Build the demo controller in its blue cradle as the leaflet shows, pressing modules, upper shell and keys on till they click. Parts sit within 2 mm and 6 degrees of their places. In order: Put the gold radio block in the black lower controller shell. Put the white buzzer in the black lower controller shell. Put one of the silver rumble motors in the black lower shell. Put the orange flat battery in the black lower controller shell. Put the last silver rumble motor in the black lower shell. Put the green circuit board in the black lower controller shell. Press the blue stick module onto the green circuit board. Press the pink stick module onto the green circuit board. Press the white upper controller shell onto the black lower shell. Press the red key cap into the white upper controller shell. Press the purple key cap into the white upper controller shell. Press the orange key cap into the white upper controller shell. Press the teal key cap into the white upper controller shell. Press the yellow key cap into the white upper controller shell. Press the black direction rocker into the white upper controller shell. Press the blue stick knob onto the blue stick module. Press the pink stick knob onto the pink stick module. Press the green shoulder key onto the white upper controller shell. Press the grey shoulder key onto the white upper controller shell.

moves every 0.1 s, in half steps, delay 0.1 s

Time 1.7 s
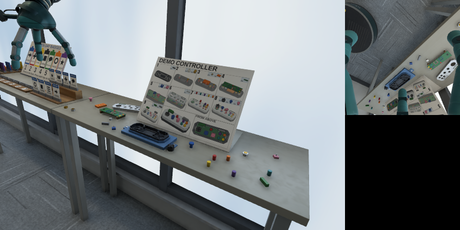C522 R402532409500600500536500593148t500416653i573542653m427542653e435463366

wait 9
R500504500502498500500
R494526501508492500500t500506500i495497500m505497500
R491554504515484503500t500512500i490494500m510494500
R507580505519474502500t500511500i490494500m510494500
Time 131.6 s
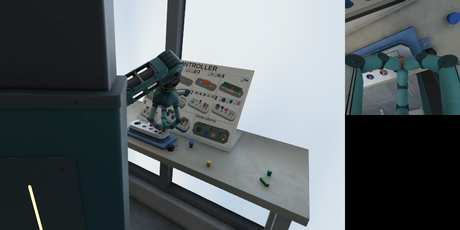C522 R498585410500600500509500400006t500488636i509505637m489506637e446548360

hold
hold
hold
R500504500t500506497i491495493m509495494
R500508500t500508495i488493490m512493491
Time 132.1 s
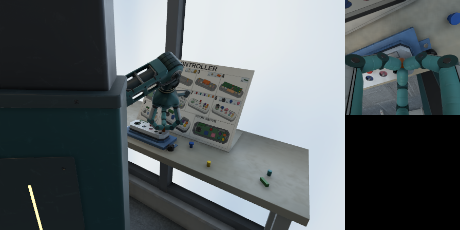C522 R498586410500600500509500400006t500488636i509505637m489506637e446548360

R498510499t500508494m512493490
R500508500
R500508500
R500508500
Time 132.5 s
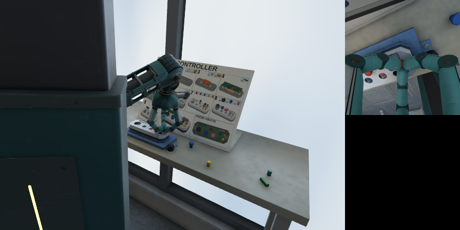C522 R498587410500600500509500400006t500489636i509505637m490506637e445548360

R498510499
R498512499
hold
hold
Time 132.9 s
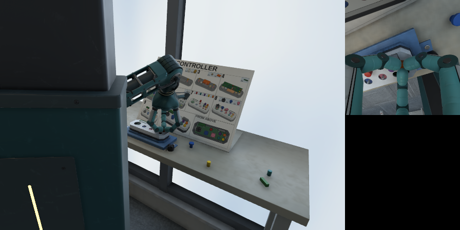C522 R498588410500600500509500400006t500488636i509505637m489506636e445548360

R498502499t500506496i490494493m509494494
R500496500t500502499i496498498m503498498
R500494500t500499500i501500500m499500500
R500490500t500498500i501501500m499501500
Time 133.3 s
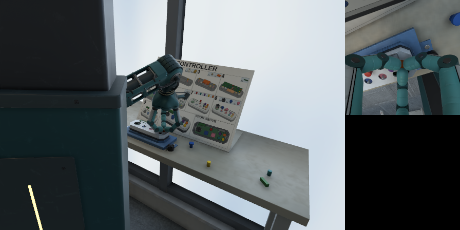C522 R498588410500600500509500400006t500488636i509505637m489506637e445548360

R501480498500502500500t500497500i502501500m498501500
R508468494t500495500i506503500m496503500
R539468480500508500500
R570476467500512500500
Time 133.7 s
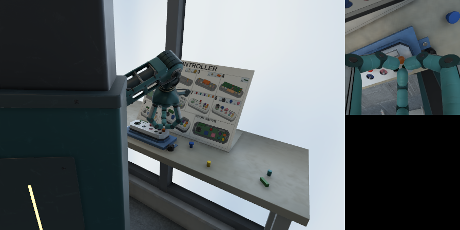C522 R498584409500600500508500400012t500485636i511507637m487507636e446548360

R590488456499514502500
R596496449500512500500
R599502448500512500500
R596502449498512499500
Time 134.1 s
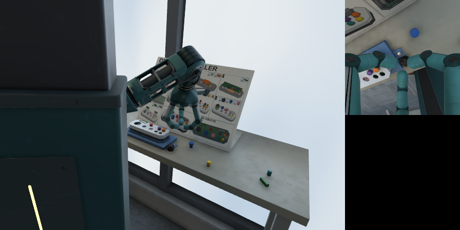C522 R515580401499600501499501400018t500483636i515509637m485509636e457548365

R596502449498512499500
R596504449499512498500
R596504449499512498500
R596504449499512498500
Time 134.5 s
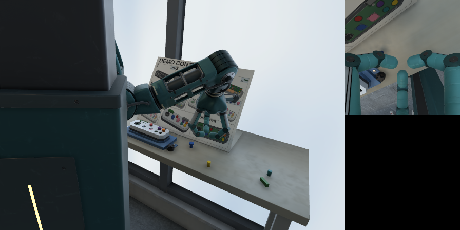C522 R535581391499600500491500400018t500483636i515509637m485509636e472545365

R596502449498512499500
R596504449500512500500
R598504450501512498500
R596508451501512498500
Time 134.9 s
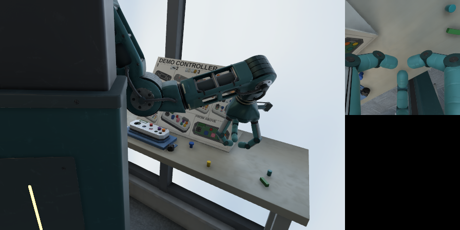C522 R556582380499600500482500402018t500483636i515509637m485509636e489539362

R591516454499512498500
R579524459499512498500
R552530472499510498500
R527530485501508498500
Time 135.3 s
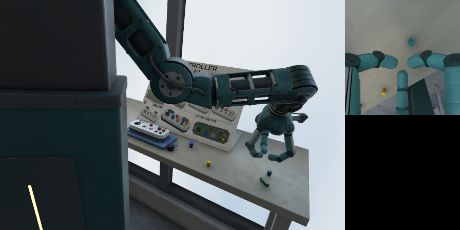C522 R574585371499600500474500404018t500483636i515509637m485509636e504528358

R510522495
hold
hold
hold
